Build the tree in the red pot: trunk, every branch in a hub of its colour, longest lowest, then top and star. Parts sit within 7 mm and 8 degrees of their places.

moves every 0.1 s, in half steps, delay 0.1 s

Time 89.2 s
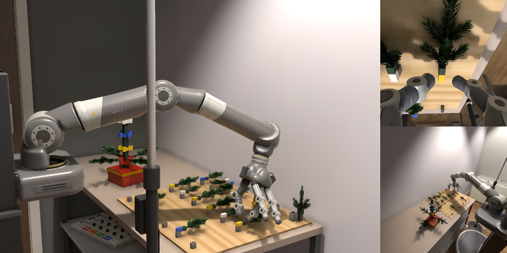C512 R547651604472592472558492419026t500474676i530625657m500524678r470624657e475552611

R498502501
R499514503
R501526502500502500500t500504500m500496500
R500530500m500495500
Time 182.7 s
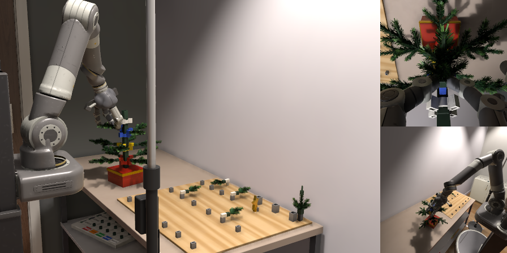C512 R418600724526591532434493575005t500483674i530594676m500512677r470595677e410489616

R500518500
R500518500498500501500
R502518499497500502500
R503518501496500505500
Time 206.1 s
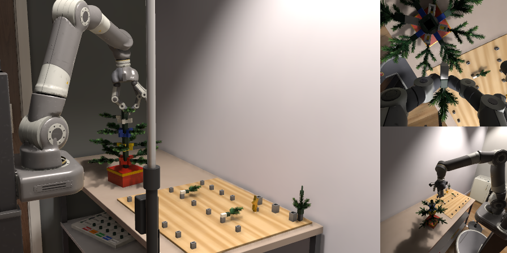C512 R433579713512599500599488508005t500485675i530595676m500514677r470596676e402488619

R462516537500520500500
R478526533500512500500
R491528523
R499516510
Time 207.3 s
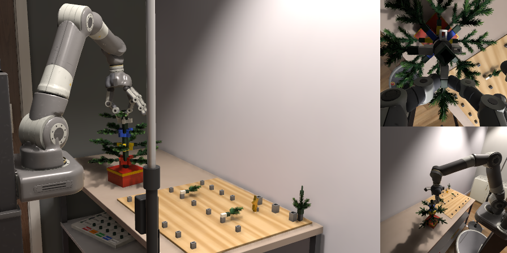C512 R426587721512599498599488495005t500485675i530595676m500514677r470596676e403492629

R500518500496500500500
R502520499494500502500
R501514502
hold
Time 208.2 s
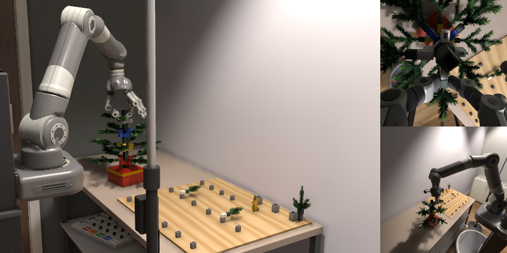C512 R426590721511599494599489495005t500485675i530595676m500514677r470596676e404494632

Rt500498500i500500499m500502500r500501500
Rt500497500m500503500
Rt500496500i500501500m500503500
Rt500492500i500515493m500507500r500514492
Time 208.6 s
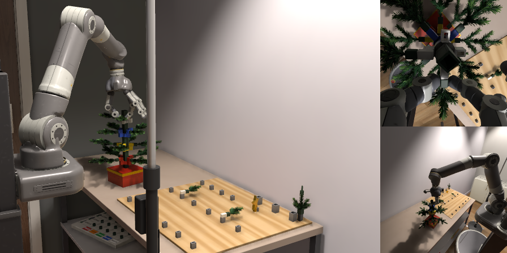C512 R426590722511599494599489495011t500482676i530595675m500517678r470596676e404494632

Ri500517491m500506500r500521487
Ri500520488r500520487
Ri500516488r500514490
Ri500512491r500509492
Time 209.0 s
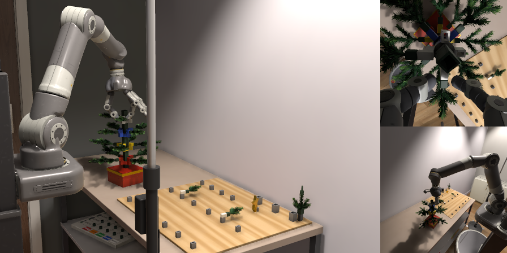C512 R426590722511599494599489495024t500475676i530611667m500523678r470614666e404494632

R501496497i500508494r500506495
R501482490r500503497
R503464479r500505496
R519450464497508499500
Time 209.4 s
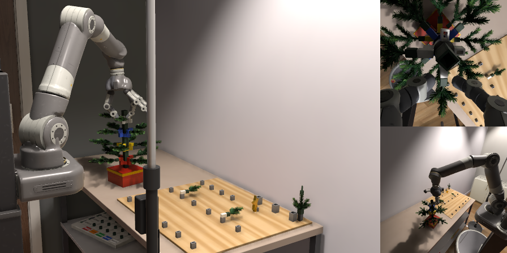C512 R426589721511599494599489495025t500475676i530625657m500523678r470621660e404493631

R541450452496516500500r500503497
R566472448494524502500r500501499
R586496445492532503500
R593518449492536503500
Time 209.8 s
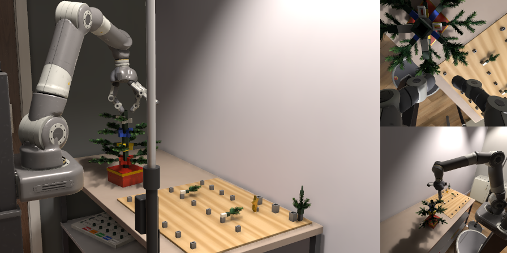C512 R435579711510599491598489484025t500475676i530625657m500523678r470625657e403490624

R592534455492536503500e543514508
R588546460493532504500
R585558462495530503500
R578566462495528503500
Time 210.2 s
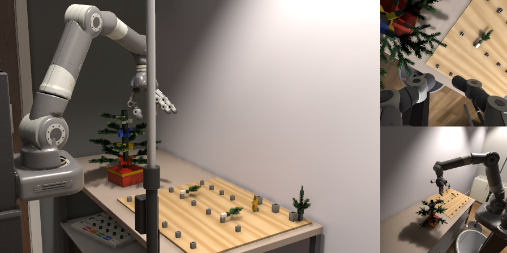C512 R455586700503599484591490459025t500475676i530625657m500523678r470625657e412493625

R572572463495528503500
R569576467497526502500
R568580468497524502500
R562584470497522502500
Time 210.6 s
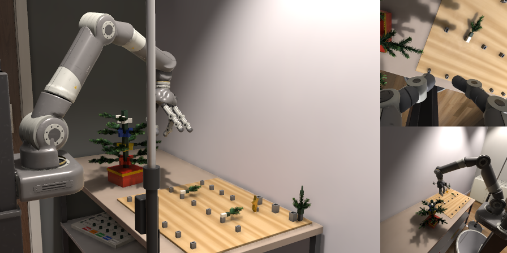C512 R472602692496598480580491441025t500475676i530625657m500523678r470625657e422499630

R558586472498522501500
R555586474498522501500
R554584473498520501500
R549586476499518503500
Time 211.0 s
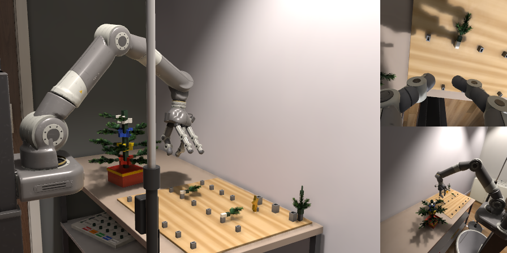C512 R485621686491597478568491428025t500475676i530625657m500523678r470625657e434509635

R545584478499516503500
R539584482500514500500
R531580485500510500500
R516564492500506500500
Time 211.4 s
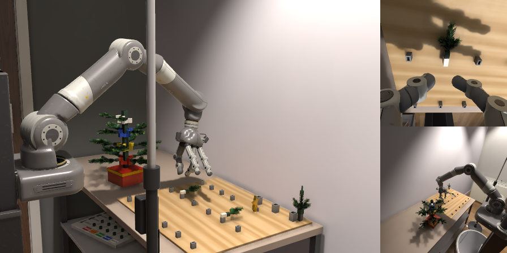C512 R495641681485597479559491420025t500475676i530625657m500523678r470625657e445521639

R507546496
R502522499
Re506502494
hold
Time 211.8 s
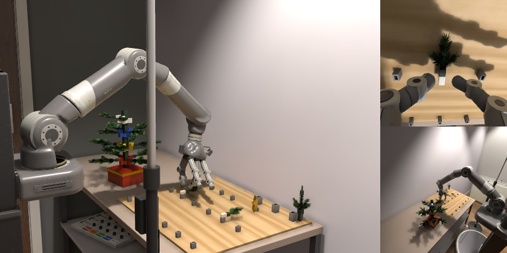C512 R498652680485597479556491418025t500475676i530625657m500523678r470625657e449527641

hold
R498500501
hold
R500506500
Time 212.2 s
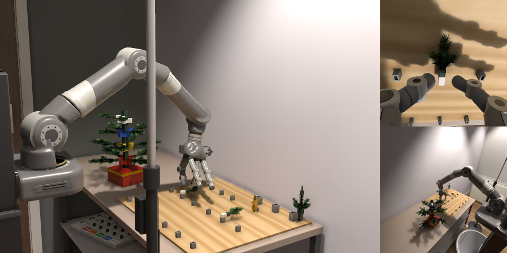C512 R498652680485597479556491418025t500475676i530625657m500523678r470625657e449527640

R500520500501502502500
R500528500t500504500m500496500
R500528500
R498518501t500504500m500496500
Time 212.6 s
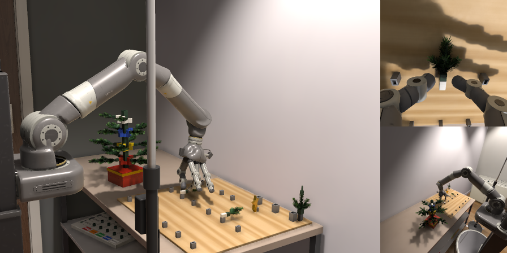C512 R498655680484597479556492417024t500475676i530625657m500523678r470625657e451530640

R497508499t500504500m500495500
Rt500504500
Rt500504500m500495500
Rt500504500m500495500
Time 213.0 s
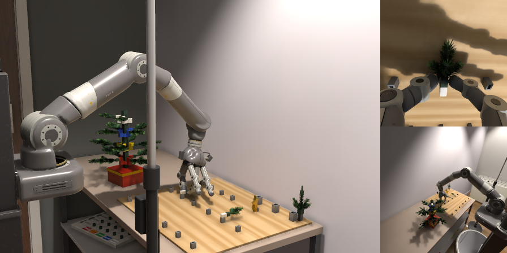C512 R497658680484597480556492417014t500480676i530625657m500517678r470625657e451531641

Rt500504500m500495500
R500492500t500499500m500499500
R501476502t500507497i500498501m500488495r500497503
R503458501t500514493i500495504m500477488r500493506
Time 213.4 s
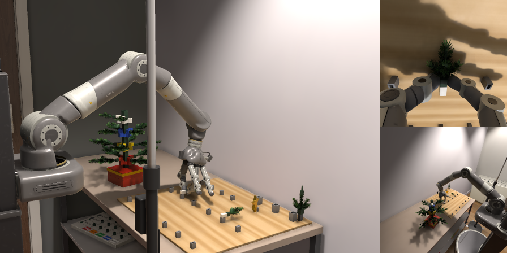C512 R497657680484597480556492417009t500482676i530625657m500515679r470625657e451530641

R502442499t500520491i500493506m500470484r500493506
R500440500i500492506r500492506
R500448500i500492506r500492506
R500468500i500492506r500492506
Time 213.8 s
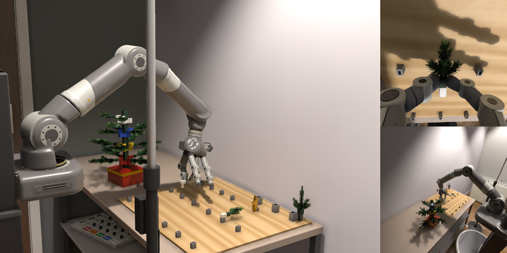C512 R498646680484597480556492417005t500484675i530618663m500513677r470618663e448524639

R502488499i500492505r500492505
Ri500492505r500492505
R500500500i500492505r500492505
Ri500492505r500492505
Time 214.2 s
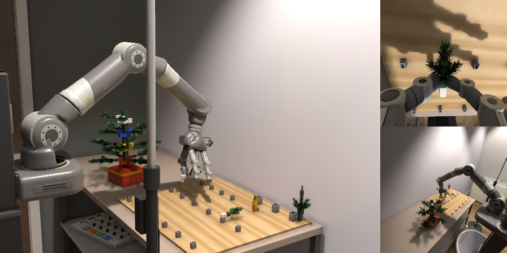C512 R498642680484597480556492417005t500484675i530607670m500513677r470607670e447522638

R495494508502498499500i500492504
R491484523504494495500
R482470542506488491500
R474456560509484487500i500496501
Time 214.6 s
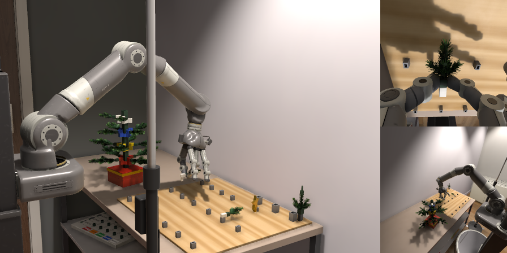C512 R497640682486597481557492419005t500484675i530598675m500513677r470600675e445521638

R467450571510480486500
R464446578512478485500
R462444577513480487500
R459442574511480488500e466472498
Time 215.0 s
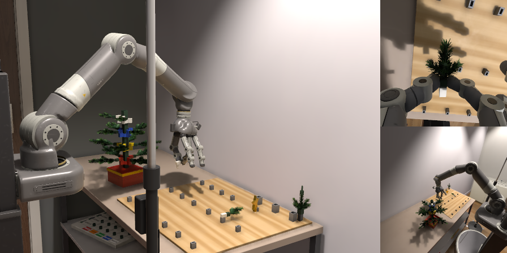C512 R490629698499599487568492427005t500484675i530594676m500513677r470600675e436514640

R459444574511478491500
R458444572509478492500
R455444570509478492500
R451442567508478495500
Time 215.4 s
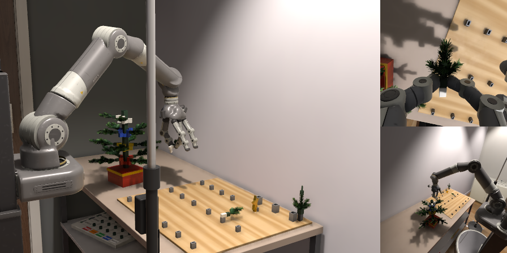C512 R481617715508600496579491439005t500484675i530594676m500513677r470600675e428509640

R448442564506478498500
R446444563503478498500
R441444560502478499500
R436442556498478501500
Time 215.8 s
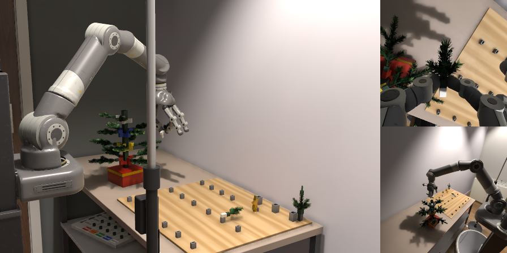C512 R470604730511599502588491453005t500484675i530594676m500513677r470600675e422507642

R433442548492478503500
R427446542487478506500
R422448538484478505500
R422452534484480505500
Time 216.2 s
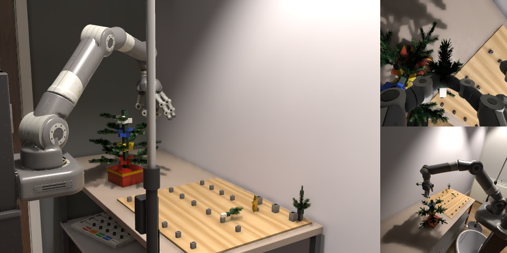C512 R454591741509600499595491469005t500484675i530594676m500513677r470600675e416509649

R423456528483480504500
R426464522481480503500
R430480514483482504500
R442500502485486503500
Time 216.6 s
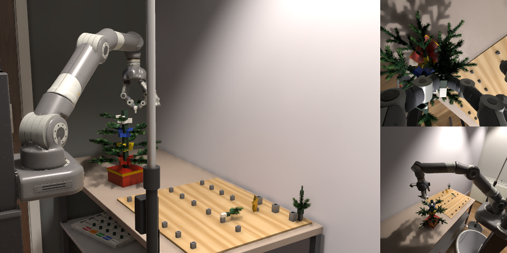C512 R437581747508599487599491486005t500484675i530594676m500513677r470600675e409517660

R462514489489490502500
R482526483
R496522483
R500510493500500500500
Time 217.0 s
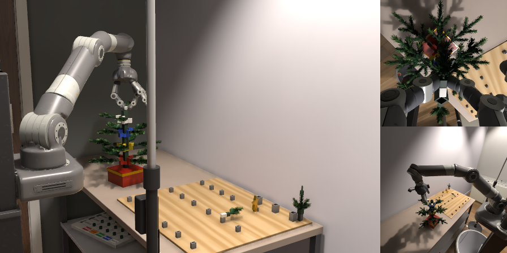C512 R427583745508598481599491495005t500484675i530594676m500513677r470600675e405518662

hold
R500500500
hold
R501502497
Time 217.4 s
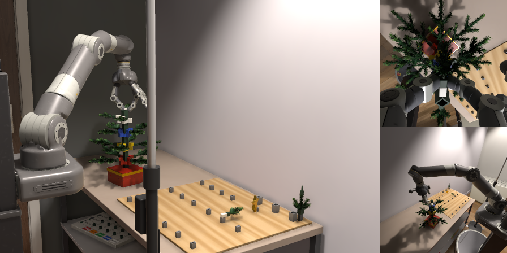C512 R427585745508598480599491495005t500484675i530594676m500513677r470600675e405517661

R501510497501500502500
R502514499
R502516499503500501500
R499520498
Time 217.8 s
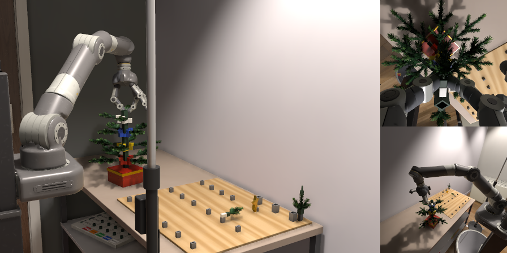C512 R428586744507598481600492495005t500484675i530594676m500513677r470600675e406516660

R499520498506500501500
R502516499
R501506497503500501500
hold
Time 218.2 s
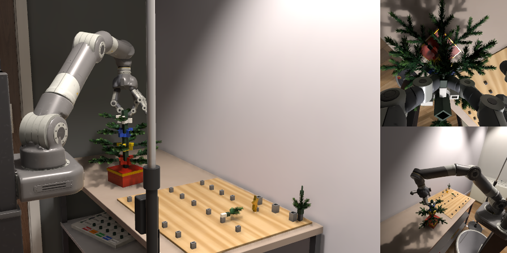C512 R428591744506598484600493495005t500484675i530594676m500513677r470600675e407515658

hold
hold
hold
R500498500t500510496m500485494
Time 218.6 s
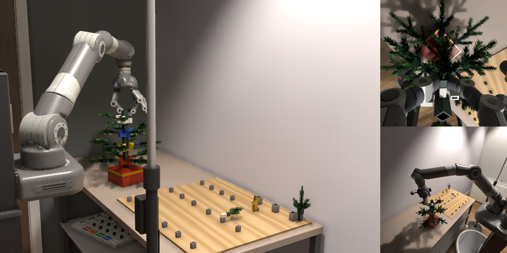C512 R428591744506599484600493495005t500484675i530594676m500513677r470600675e407514658

Rt500499500m500499500
R500498500t500498500m500501500
Rt500497500m500502500
Rt500497500m500503500
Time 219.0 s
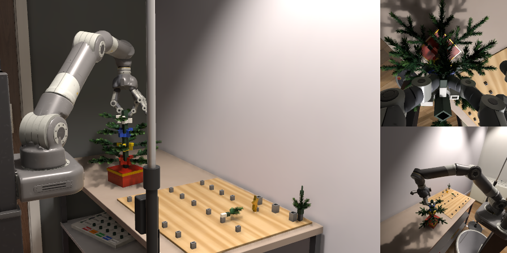C512 R428590744506599484600493495010t500482675i530594676m500515678r470600675e407514658

Rt500493500i500509496m500508500r500507496
Ri500519490r500514491
Ri500518490r500514491
Ri500516489r500513491
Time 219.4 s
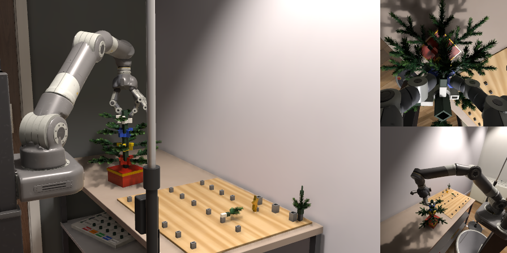C512 R428590744506599484600493495022t500476675i530606670m500521678r470608670e407514658

Ri500513491r500513490
R501496502i500510493m500501500r500510492
R503480508i500507495
R506466513r500503497
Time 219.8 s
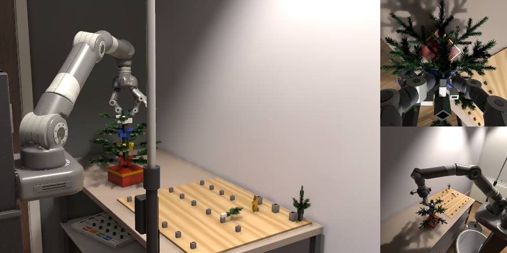C512 R428589744506599484600493495025t500474675i530623659m500523678r470623659e407514658

R520460509499506498500
R538466497497512499500i500502498
R564486478496516500500r500503497
R584506458494520502500r500504496
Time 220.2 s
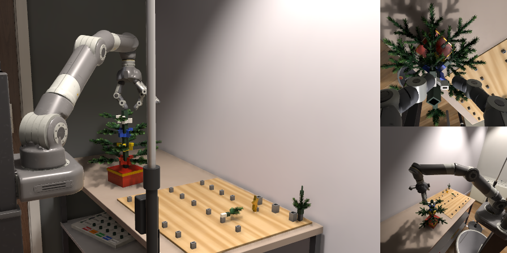C512 R434582745506598483599492489026t500474675i530623659m500523678r470622660e407518661

R590522447494522502500e547496477
R585530443496522500500
R584536441496522500500r500503497
R581536441494522502500
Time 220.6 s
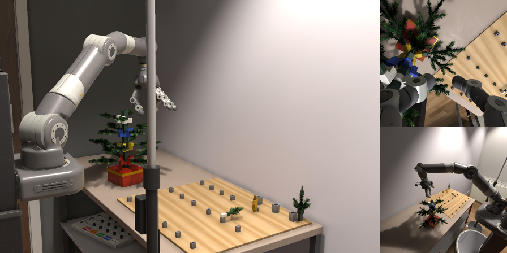C512 R453587733502598478596492472026t500474675i530623659m500523678r470622660e417517657

R580536439494522502500
R578538436496520500500
R577538434497518502500r500503497
R575538432497518502500
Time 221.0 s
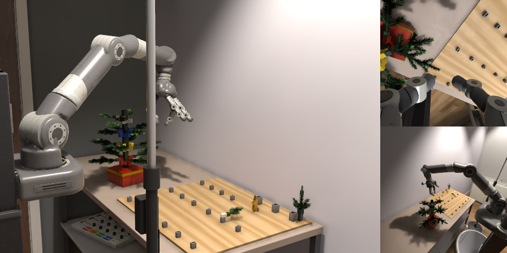C512 R471596719496597474590492458026t500474675i530623659m500523678r470621660e425517652

R573538432494518502500
R569538430494518502500r500503497
R568538428497518502500
R568538425497516502500r500503497
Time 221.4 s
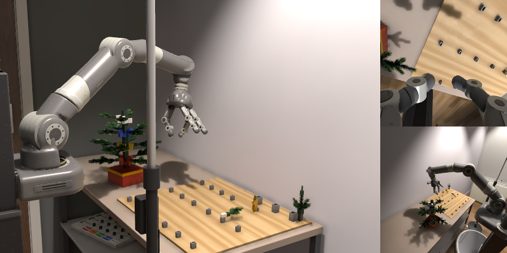C512 R487605704490595472583492445026t500474675i530623659m500523678r470619662e434518647

R564538423495516503500r500503497e541514471
R562538422495516503500r500503497
R561538421497514502500r500507494
R558538417497512502500
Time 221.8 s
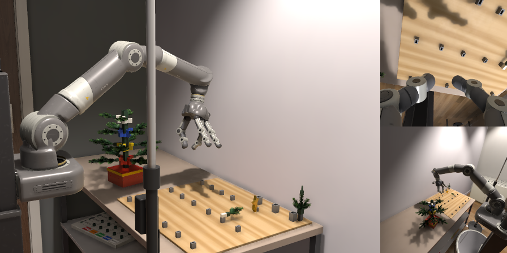C512 R502613686484594470576492435026t500474675i530623659m500523678r470617663e443522641

R555538415497512502500r500508493
R553540416497512502500r500503497
R550538415495512503500
R549536414495512503500
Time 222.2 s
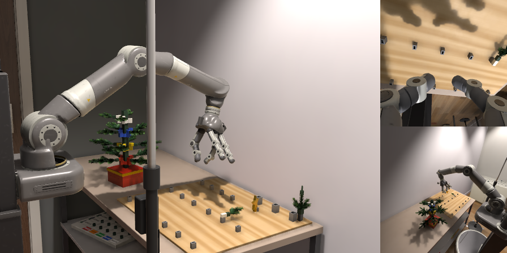C512 R514622667479593469570492429026t500474675i530623659m500523678r470625657e451525635

R545538411497510502500
R544538410497510502500
R542538411498508504500
R542540414498508504500e537532462
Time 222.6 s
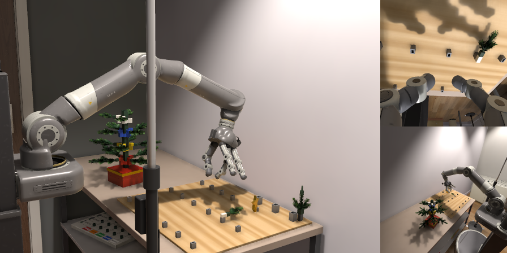C512 R524631647474591469564492423026t500474675i530623659m500523678r470625657e459531629

R540544417497508502500e537536465
R536548422497508502500e533540469
R532554432497508502500
R525558443498506501500
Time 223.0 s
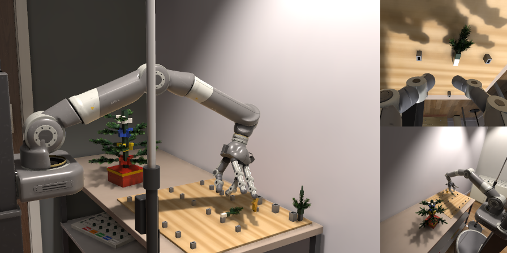C512 R533641629469590469559492420026t500474675i530623659m500523678r470625657e467539621

R516554466
R506542487
R502522499499500498500
hold
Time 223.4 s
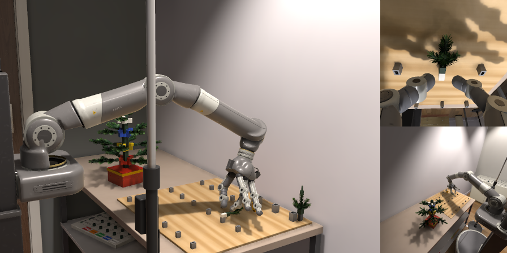C512 R536652623468589469557492418026t500474675i530623659m500523678r470625657e472548618

hold
hold
R498512501
R498526501t500503500i500502498m500496500
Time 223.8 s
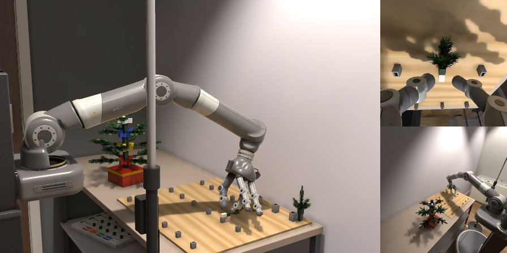C512 R536652623468590469557492418026t500474675i530623659m500523678r470625657e472548618

R498528501t500504500m500495500
R500522500
R499514498t500504501m500495500
Rt500504501m500495500
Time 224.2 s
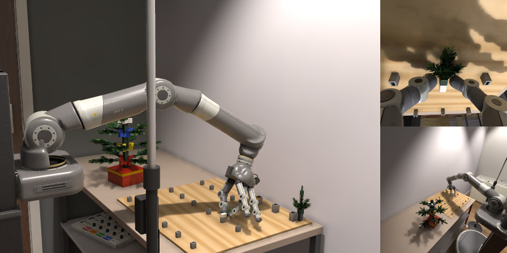C512 R535658623468589469557492418018t500478675i530622660m500519678r470625657e473551619

Rt500504500m500495500
Rt500505500m500495500
R500498500501498502500t500505500m500495500
R500496500t500501499m500498499
